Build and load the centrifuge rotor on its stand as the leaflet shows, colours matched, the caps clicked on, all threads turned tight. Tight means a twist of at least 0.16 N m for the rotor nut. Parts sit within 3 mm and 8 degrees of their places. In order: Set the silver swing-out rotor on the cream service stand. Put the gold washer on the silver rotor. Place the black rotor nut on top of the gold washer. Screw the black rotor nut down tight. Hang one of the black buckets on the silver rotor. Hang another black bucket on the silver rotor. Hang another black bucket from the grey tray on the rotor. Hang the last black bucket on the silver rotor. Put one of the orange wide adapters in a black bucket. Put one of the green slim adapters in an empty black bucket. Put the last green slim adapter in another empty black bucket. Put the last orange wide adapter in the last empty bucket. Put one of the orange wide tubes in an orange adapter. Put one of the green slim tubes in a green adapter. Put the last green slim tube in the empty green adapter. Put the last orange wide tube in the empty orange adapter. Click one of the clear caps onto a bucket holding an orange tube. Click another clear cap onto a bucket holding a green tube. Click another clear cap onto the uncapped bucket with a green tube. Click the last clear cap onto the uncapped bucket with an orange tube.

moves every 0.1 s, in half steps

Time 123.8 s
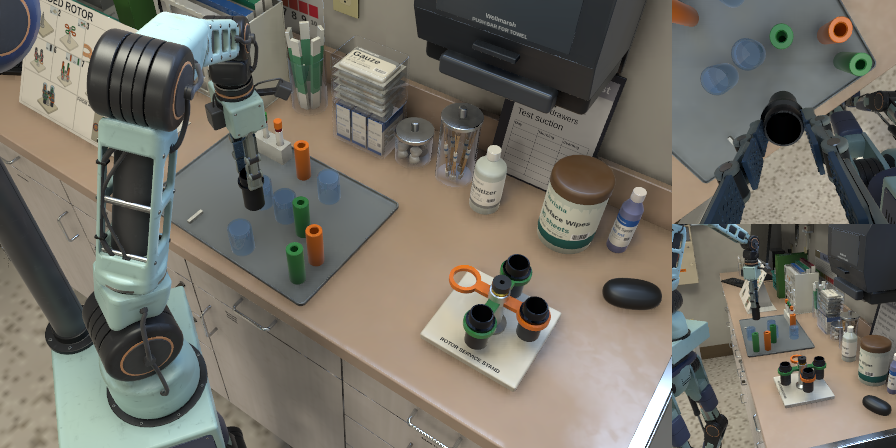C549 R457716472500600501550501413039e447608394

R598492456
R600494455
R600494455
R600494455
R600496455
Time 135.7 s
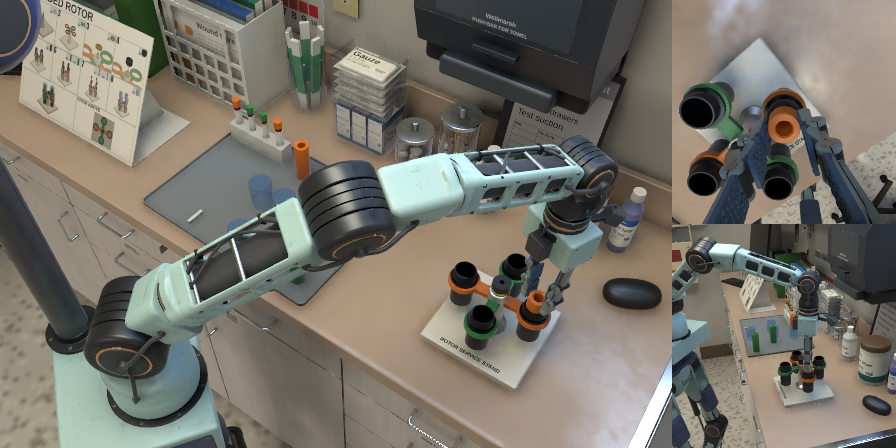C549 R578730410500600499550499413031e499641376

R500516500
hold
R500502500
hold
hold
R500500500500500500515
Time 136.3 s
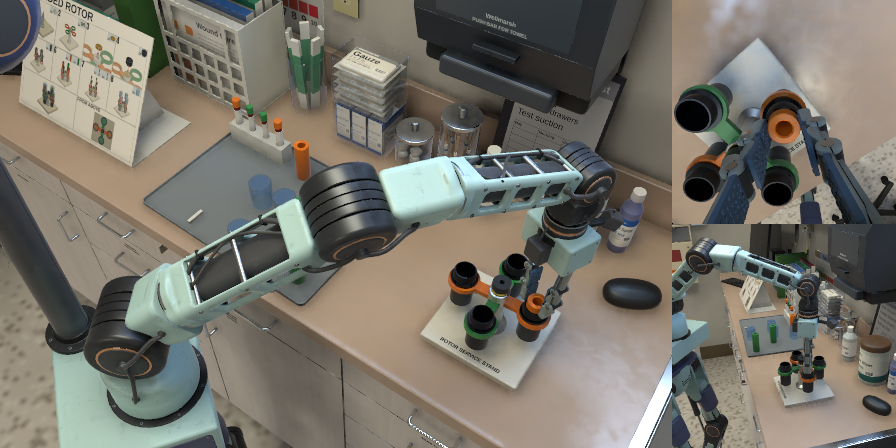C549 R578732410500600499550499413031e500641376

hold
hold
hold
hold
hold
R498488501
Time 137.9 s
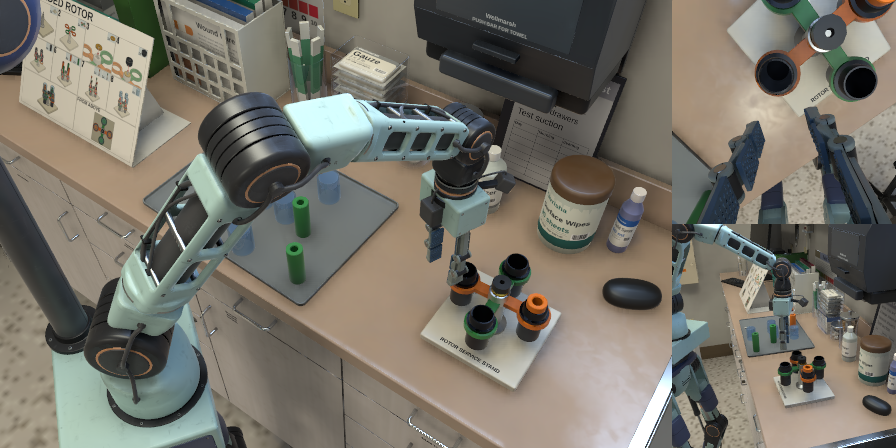C549 R538726425501600499549499413047e476619377

R403504535
R404504537
R404504537
R404506537
R403506538
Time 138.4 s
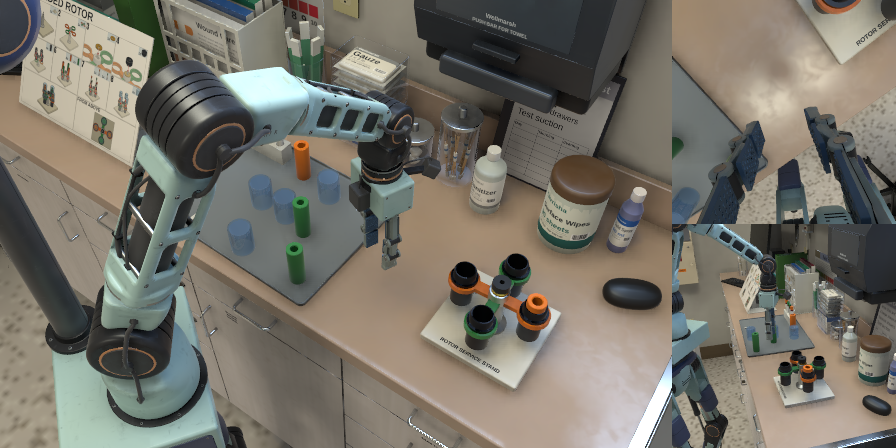C549 R511728436501600499549499413047e462611381

R406504536
R403504535
R405506534
R406508536
R412512534
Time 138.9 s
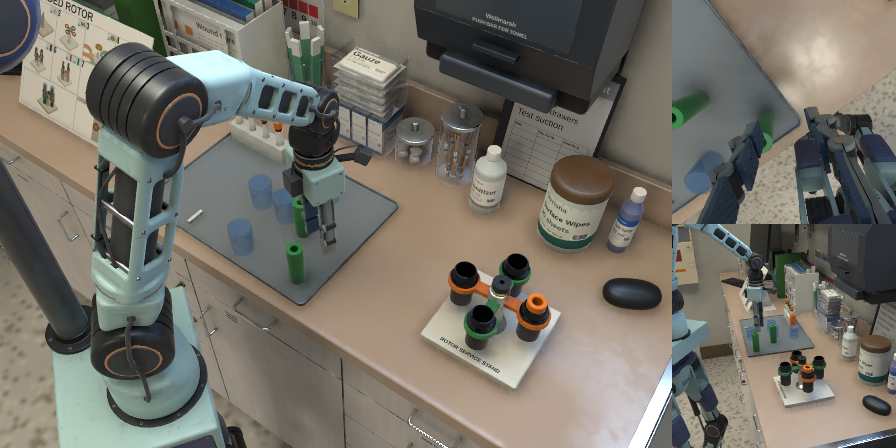C549 R485729446501600499549499413047e450608384

R427518527
R447524521
R472530512
R488524503
R496512501
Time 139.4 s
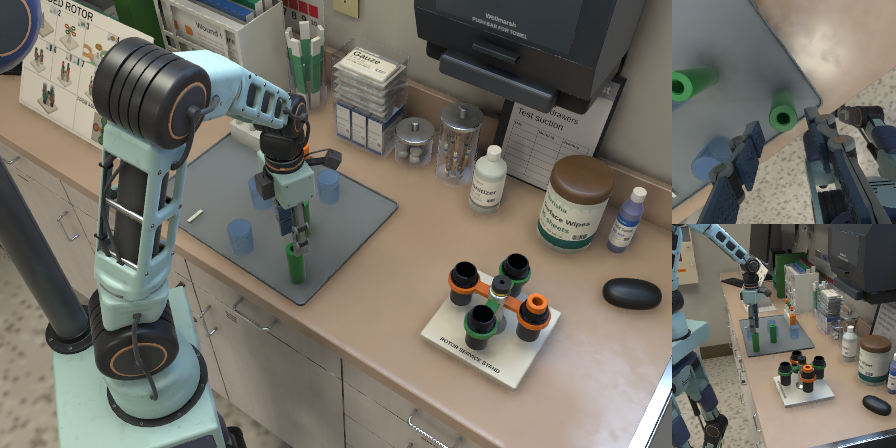C549 R475736450500600499549499413047e451608388

hold
hold
hold
R501516502e518506502
R501532502
R501534502
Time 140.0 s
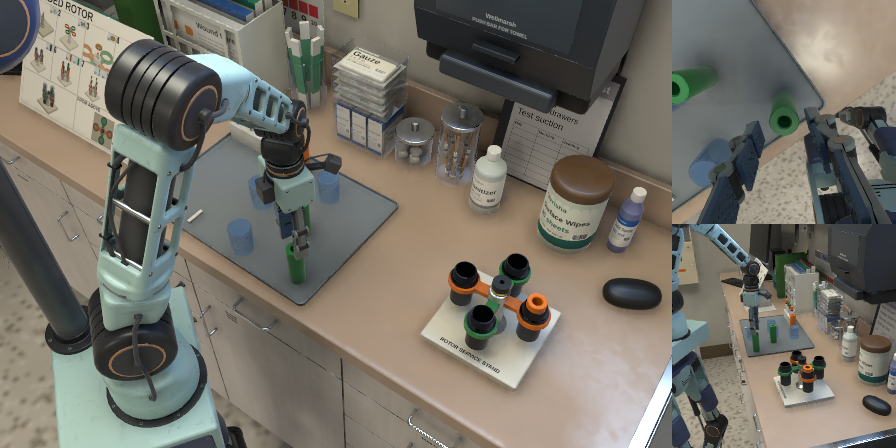C549 R475739450500600499549500413047e454610389

R500526500
R499514498
hold
hold
R500498500502500499477
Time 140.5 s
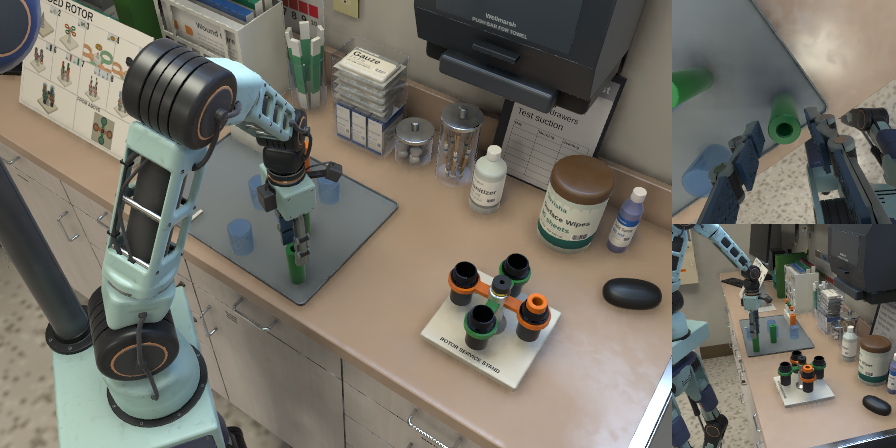C549 R475743450500600499549500413047e457611391

hold
hold
R500500500
hold
hold
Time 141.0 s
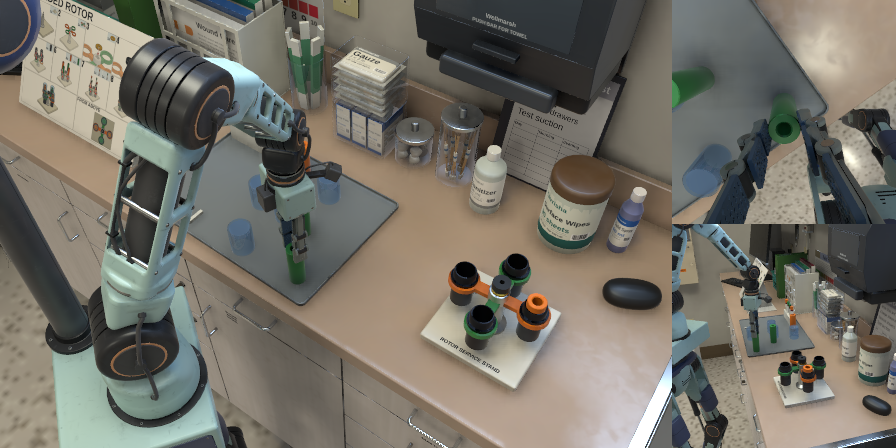C549 R475743450500600500549500413031e456611391

R500498500
R507480496
R518458491
R541450478
R566452466498500501500
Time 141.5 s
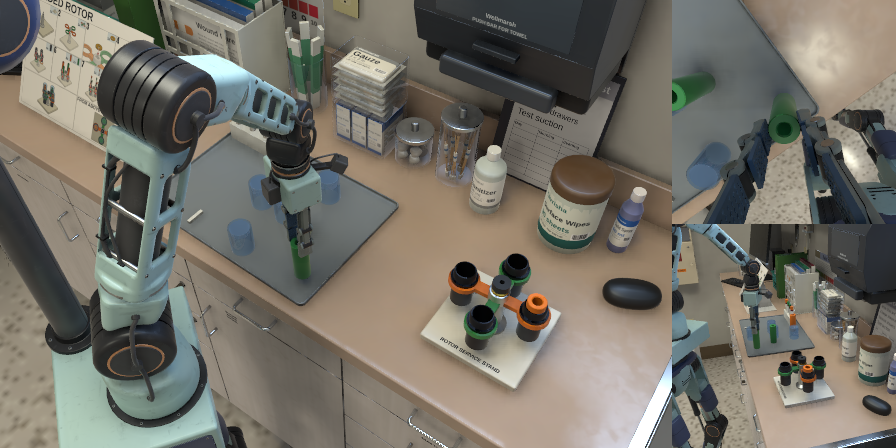C549 R479735447501600500550500413031e452608386

R582456458
R589460453
R592462451
R592464451
R592464451
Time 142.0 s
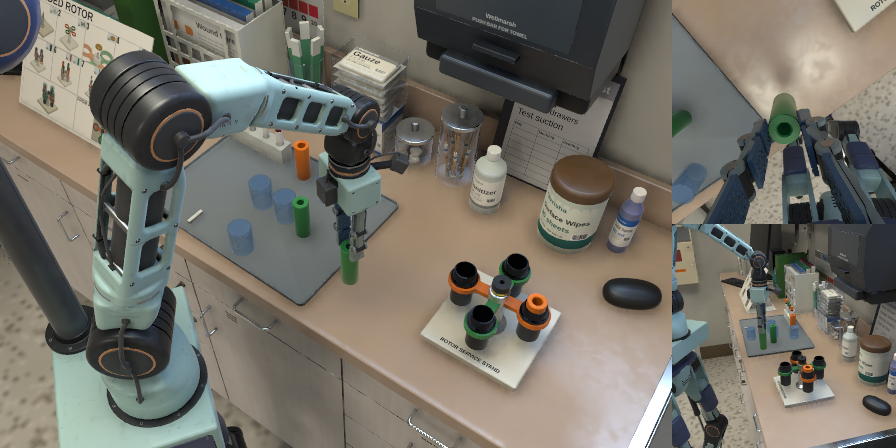C549 R503724434500600500550500413031e452608380

R592462451
R592462451
R592464451500500500500
R592464451e544516480
R593464453e548518478
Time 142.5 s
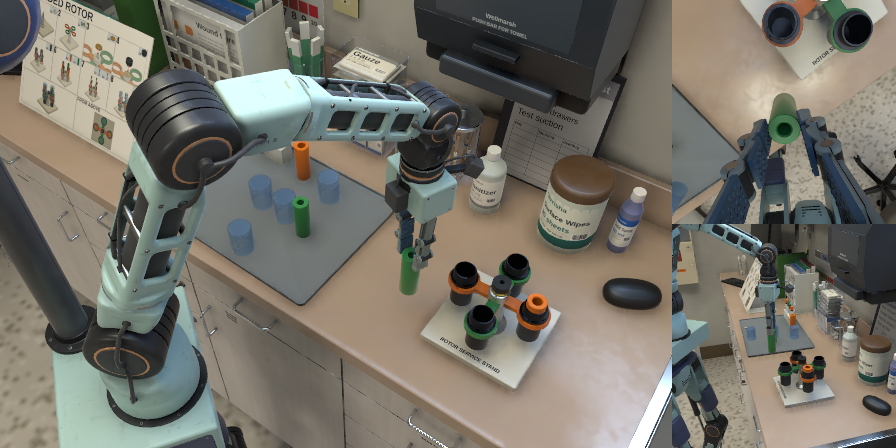C549 R529713421499600500550501413031e462611375

R591464452
R589466453
R586474455
R573488461
R548506475
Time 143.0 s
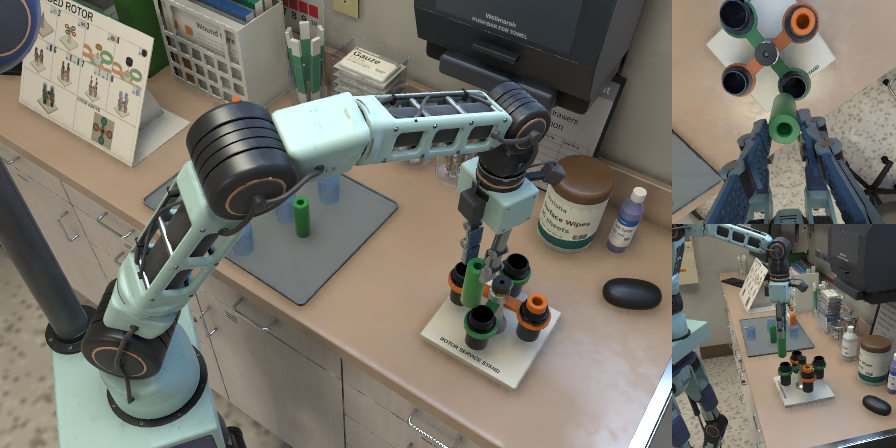C549 R552706408499600500550501413031e475618371

R526520488
R509518496499500498500
hold
hold
hold
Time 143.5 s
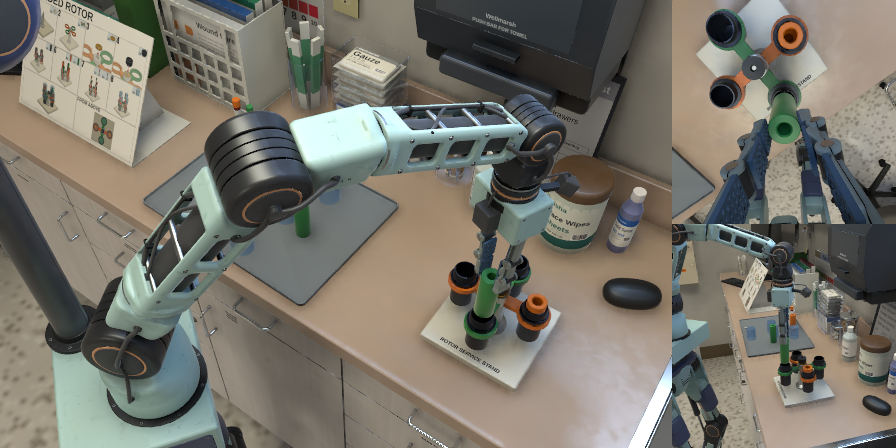C549 R555709406500600499550500413031e478619371

R500504500
R499512498502500499500
R499518498
R500520500
R498532501
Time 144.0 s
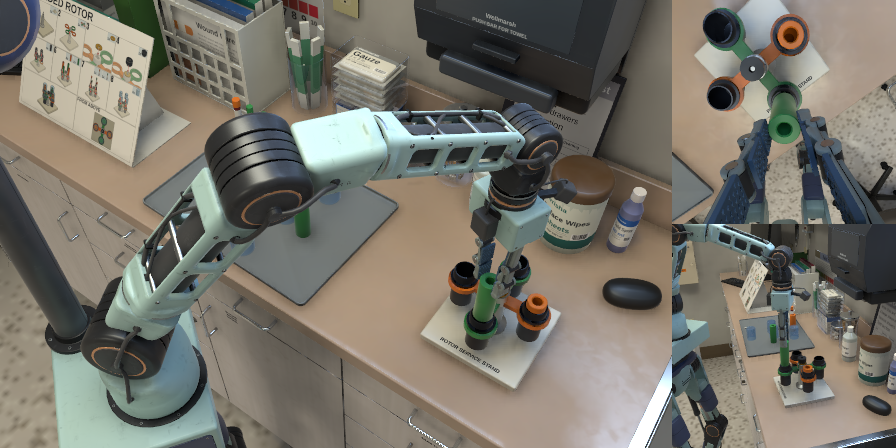C549 R555712406500600500550500413031e478620371

R498546501
R500552500
R500552500
R498554501
R498550501
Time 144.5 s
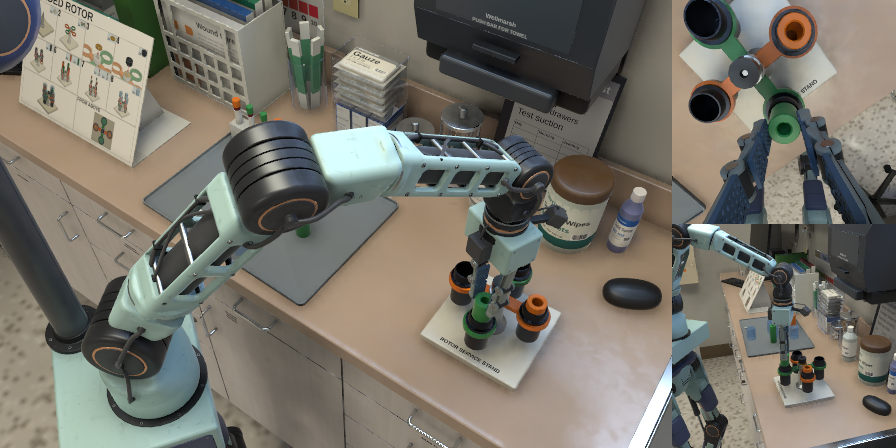C549 R555726406500600500550500413031e482623371

R498534501
R500518500
hold
hold
hold
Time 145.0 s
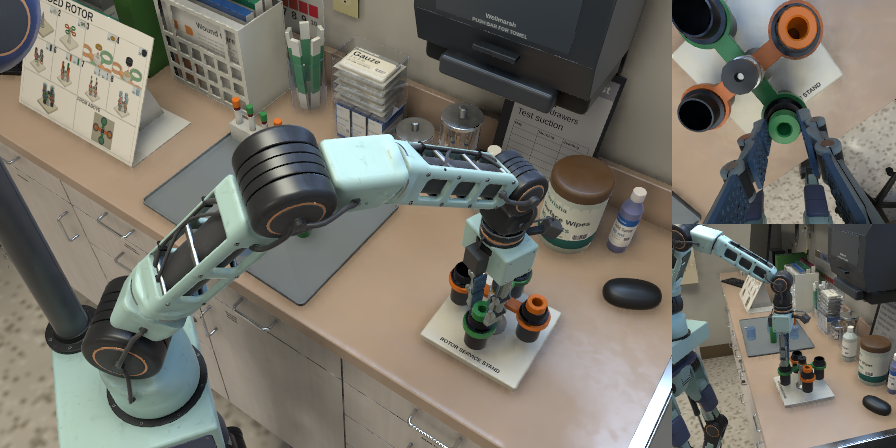C549 R555731406500600500550500413031e484624371

R500500500501500502516
hold
R500500500500500500500
hold
R497488502
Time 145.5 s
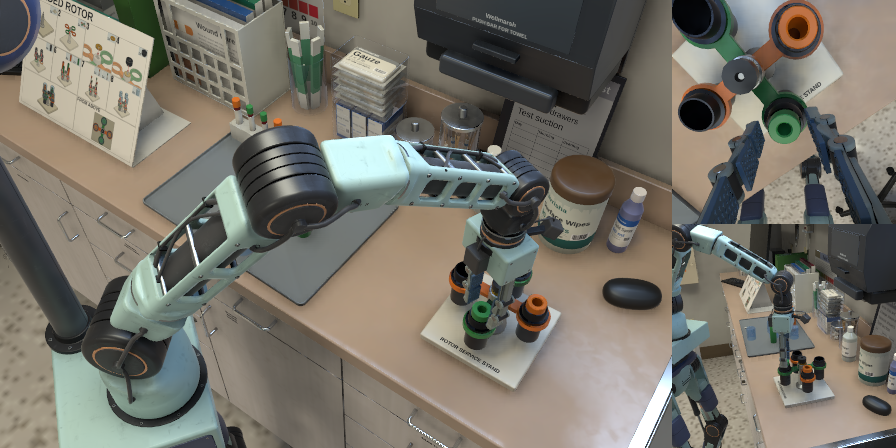C549 R555731406500600500550500413047e484624371

R493468504
R477460523e477482501
R452470546
R431488562
R422498574
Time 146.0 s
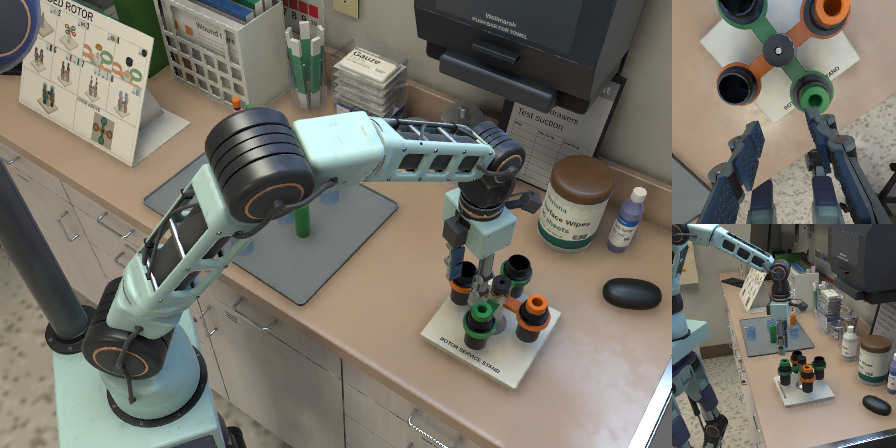C549 R545724415500600501550500413047e477619373

R420504575
R420506575
R420506575
R418506576
R418506576500500500500
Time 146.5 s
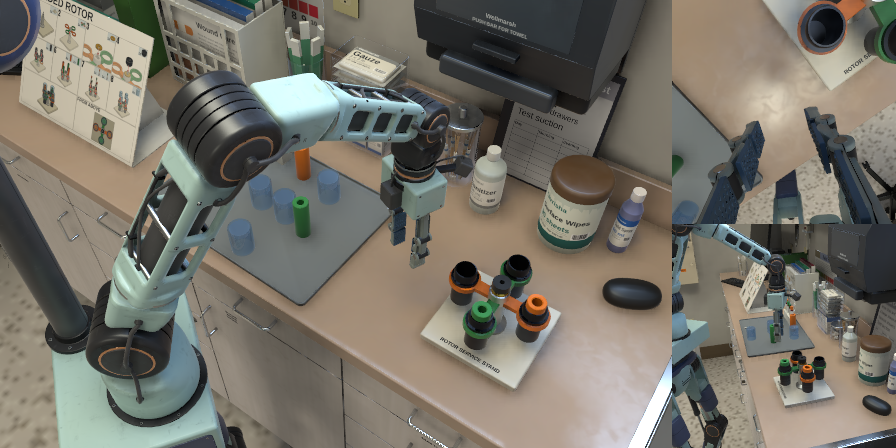C549 R523726436500600500550500413047e468614382

R420506575
R419506573
R420506572e493502526
R418506576
R420506575
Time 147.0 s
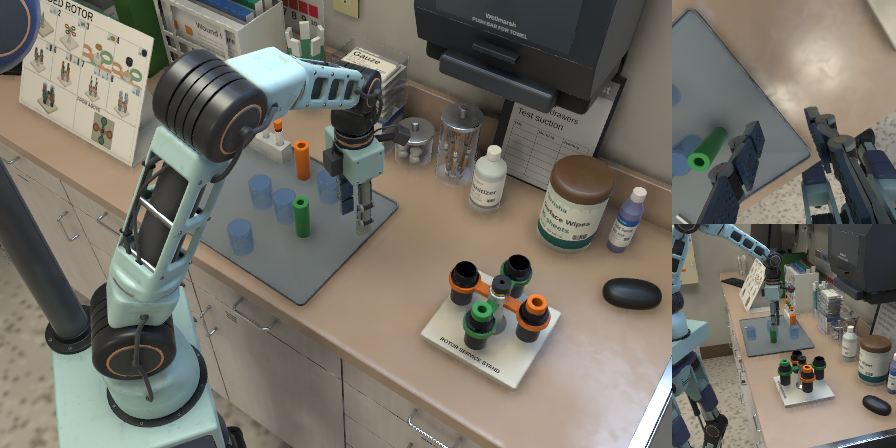C549 R501728457500600500549500413047e464614390

R420506575
R422506574
R428512569
R435520562
R453524545
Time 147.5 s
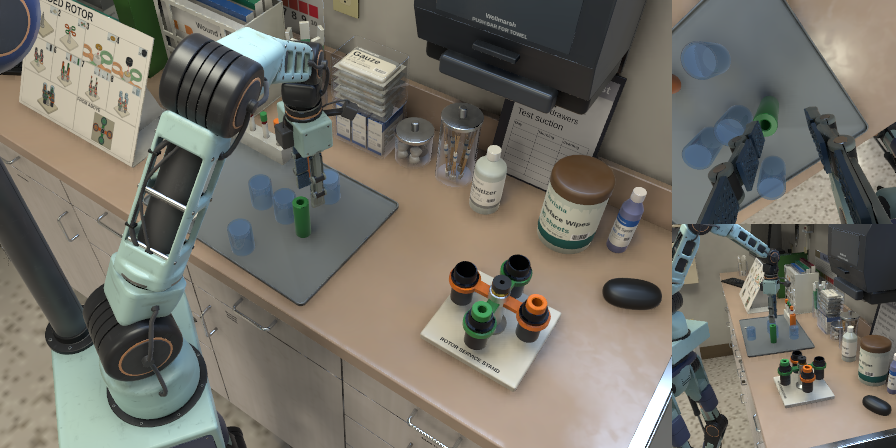C549 R481731476500600500549500413047e463617402

R471530524
R488526511
R497514502
hold
hold
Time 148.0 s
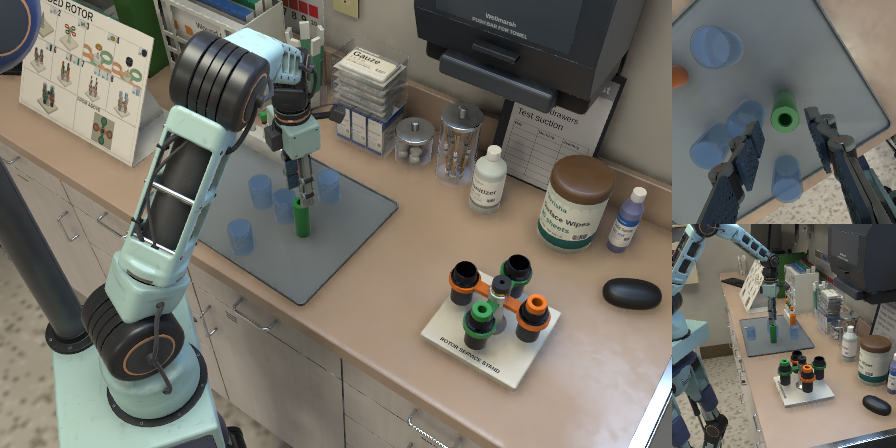C549 R477736480500600500550500413047e464619406

hold
R500516500
R499530498
R499534498
R500526500
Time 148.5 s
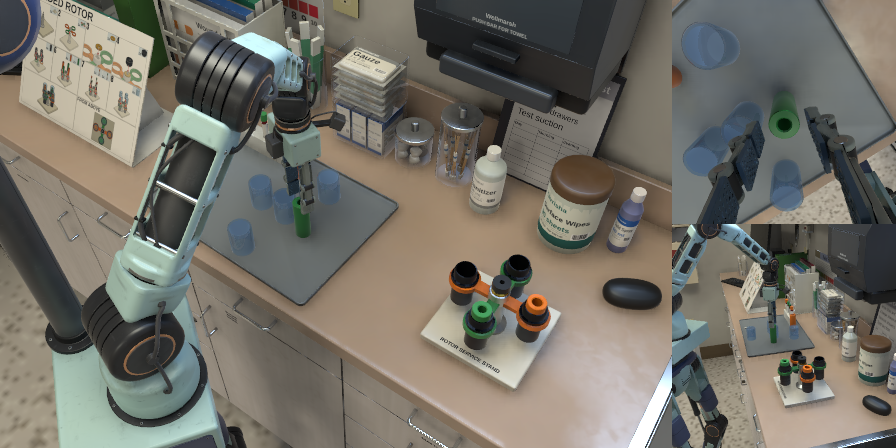C549 R477741479500600500549500413047e465620408

R500514500
hold
hold
hold
R500500500500500500477
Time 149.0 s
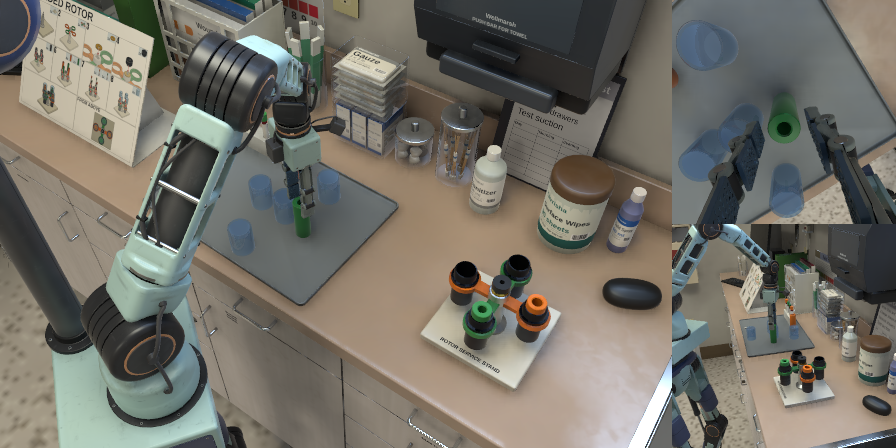C549 R477743479500600500550500413047e466621409

hold
hold
hold
hold
hold
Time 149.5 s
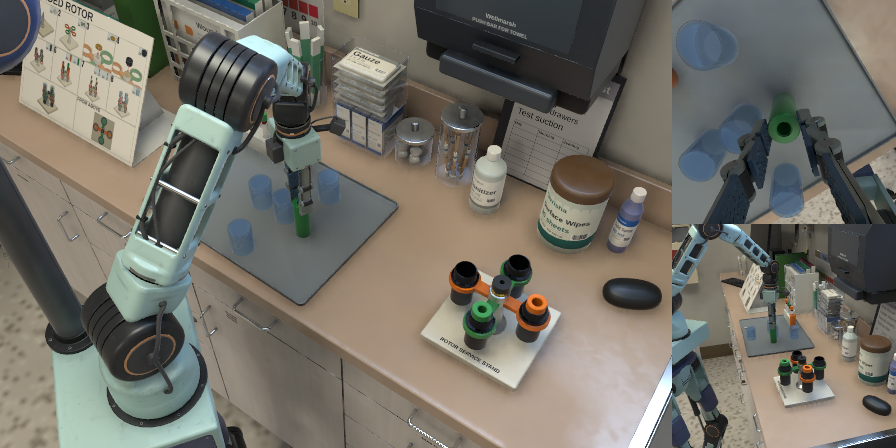C549 R477743479500600500550500413031e466621409

R504490499
R509470496
R527456487e501488473
R551454476
R574458467498500501504
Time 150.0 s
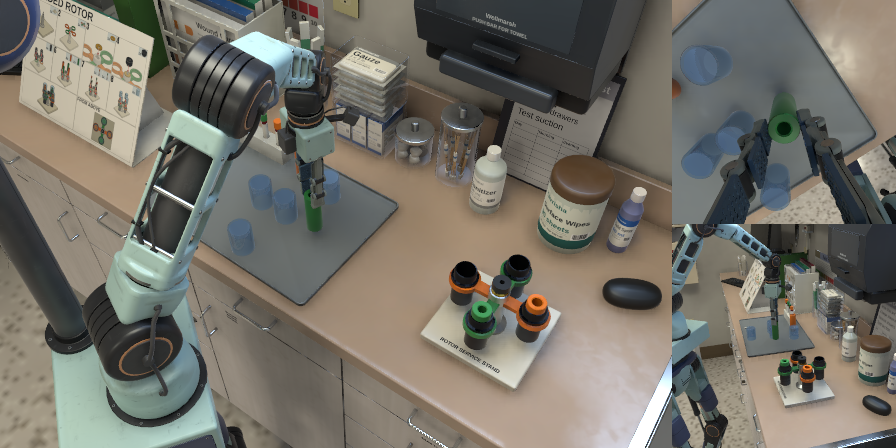C549 R485733475500600501550500413031e466618403

R583464462
R589466460
R591468456
R589470458
R591470459
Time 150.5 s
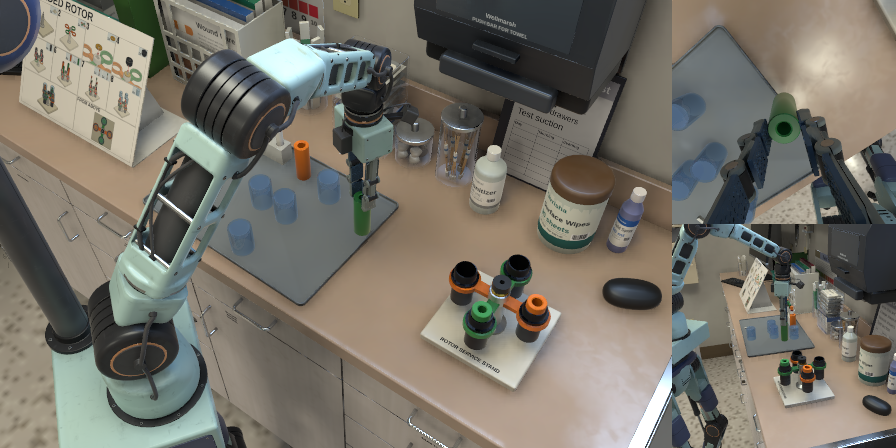C549 R509724464499600500550500413031e470618395

R591472459
R592470458
R591470456
R589470458
R592470458e536522481
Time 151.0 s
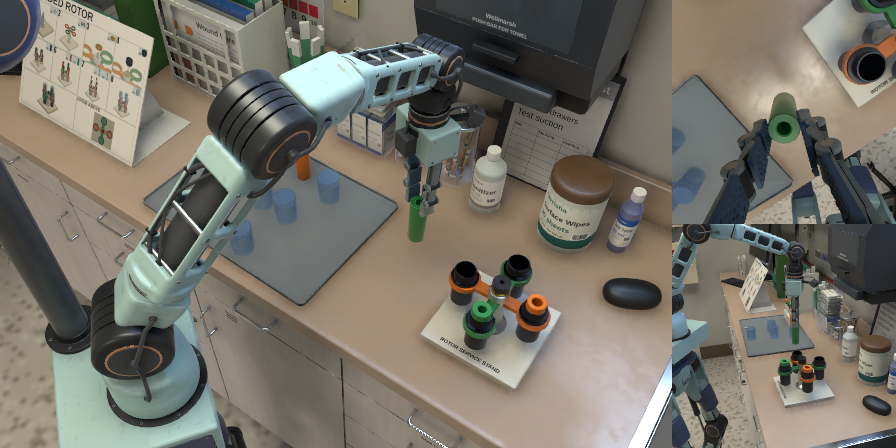C549 R534716452499600500550500413031e477621390

R591470459
R589470458
R589470458502500499500
R591472456
R594472457
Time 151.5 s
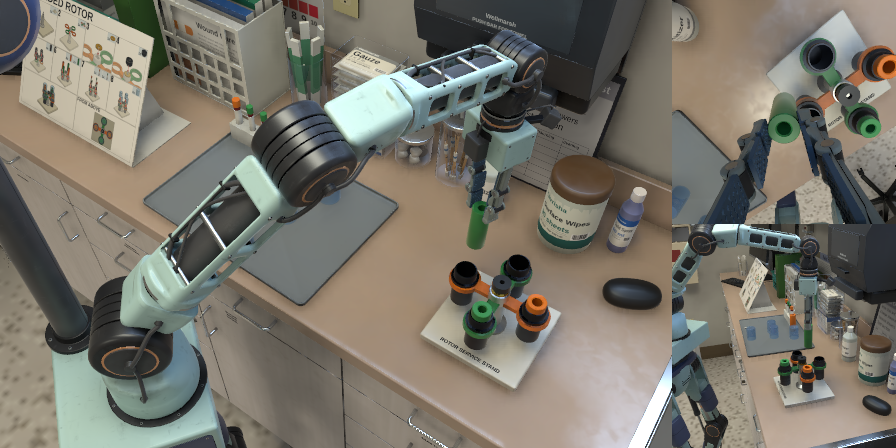C549 R559707440499600501550501413031e488629387

R587478461
R575488465
R556504475
R532518486
R516522494
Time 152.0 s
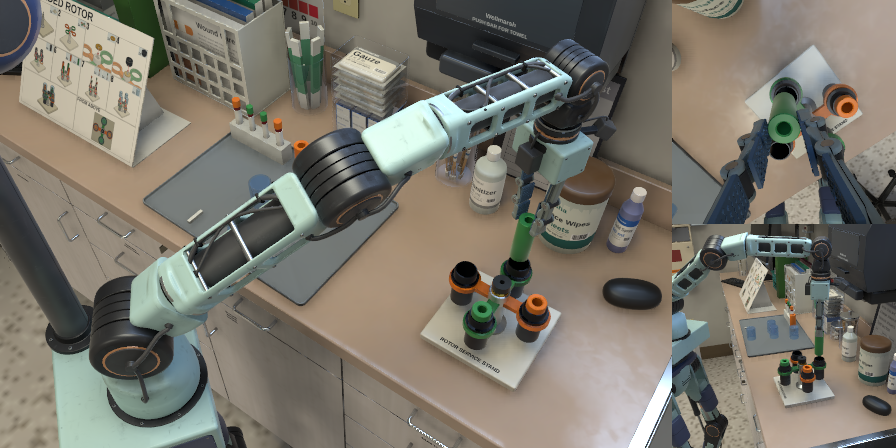C549 R574707433499600500550501413031e498641389

hold
hold
hold
hold
R502508499
R501516497
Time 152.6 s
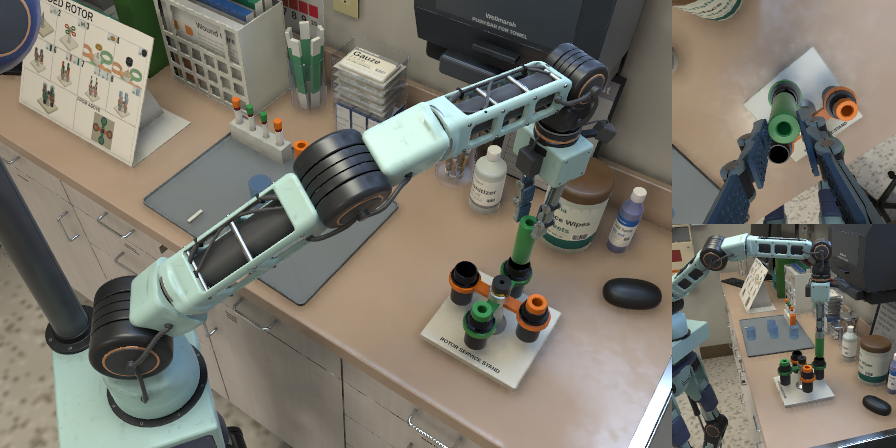C549 R574709433500600500550500413031e498641389

R501520497
R500520500
R498532501
R498546501
R498554501
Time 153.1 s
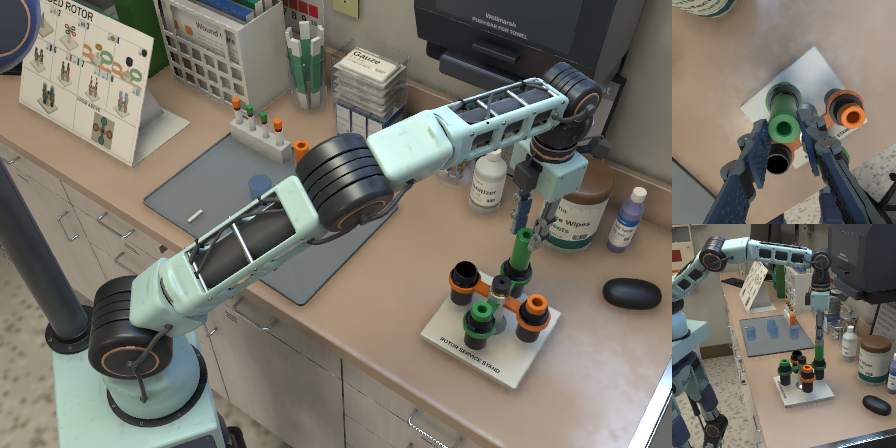C549 R574717433500600500550500413031e499642388

R498552501
R498552501
R499548498e511512491
R499534498
R500518500
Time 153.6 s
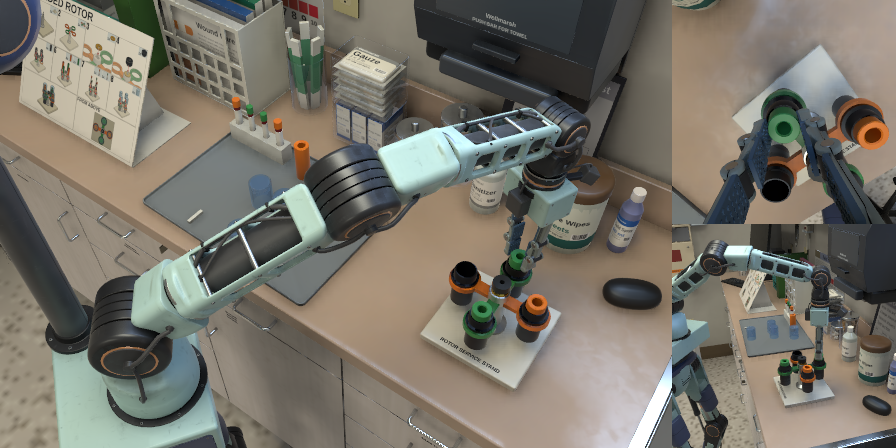C549 R574730432500600500550500413031e501645387

hold
hold
hold
R500500500501500502516
hold
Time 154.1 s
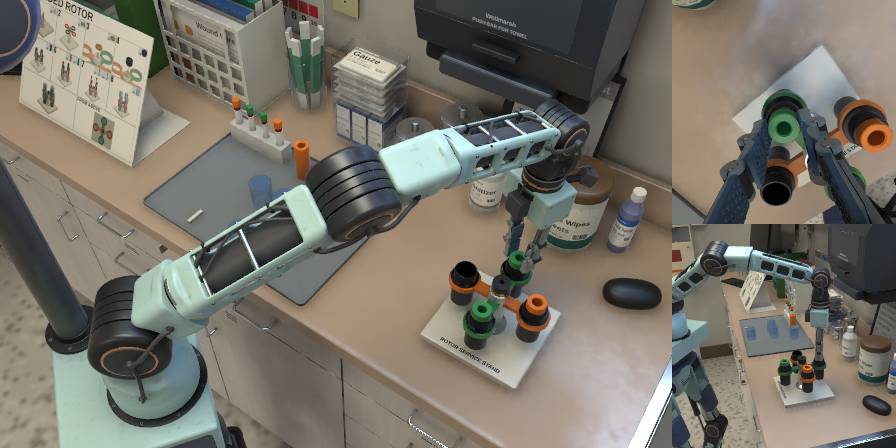C549 R574731433500600500550501413034e501645387

R500500500500500500500
hold
R498496501
R495480503
R486462512
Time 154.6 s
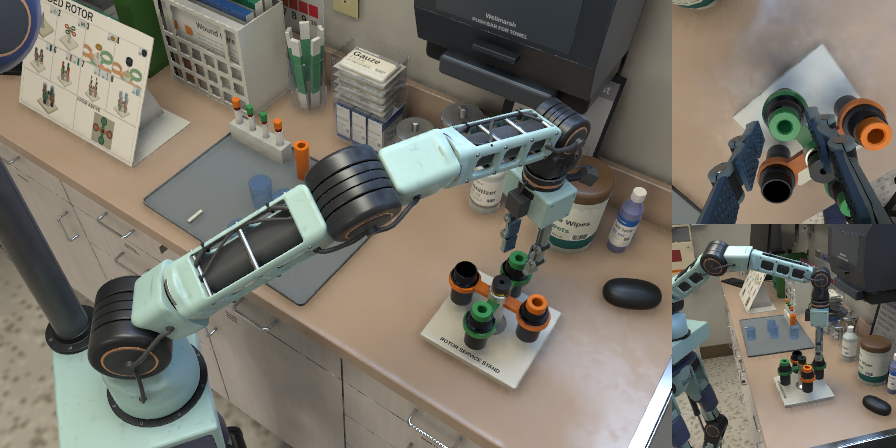C549 R574730433499600500550501413047e501644387

R463464534
R438478555
R424492567
R417500574
R417504574
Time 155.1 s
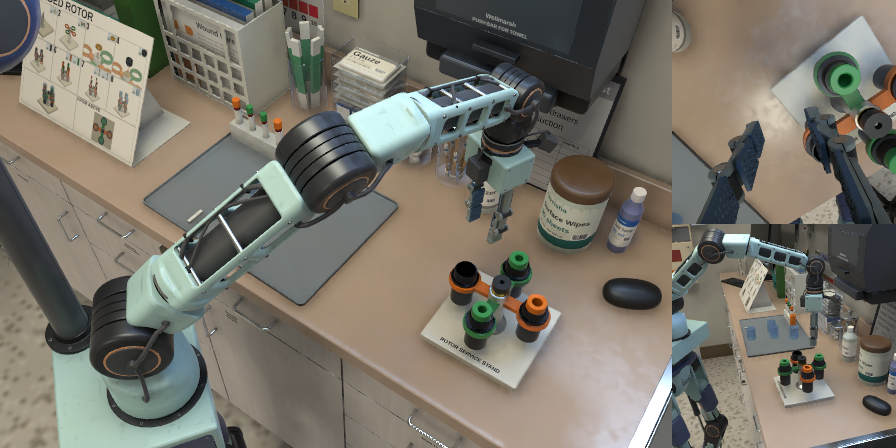C549 R560724446500600500550500413047e493635392

R417504574
R417504574e476484528
R417504574e478488529
R417504574500500500500e477492534
R415504575
